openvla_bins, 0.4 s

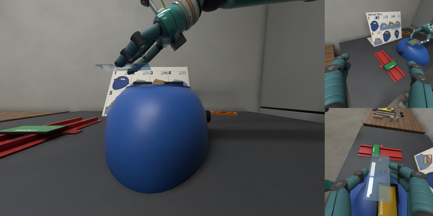R -79 -99 240, -78 62 7, -9 -23 97, 46, tips 0 -32 146, 12 30 146, -12 32 147. L -451 -190 141, 50 38 78, 84 3 -55, 126, tips 0 75 145, 12 -74 147, -12 -74 147. Base. Head -10 5. Camera 87, 0 -100 -9

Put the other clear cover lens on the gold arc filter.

164 130 145 128 128 128 88 128 128 128 128 128 128 128 128 128 128 128 128 128 128 128 255 128 128 128 128 128 128 128 128 128 128 128 128 128 128
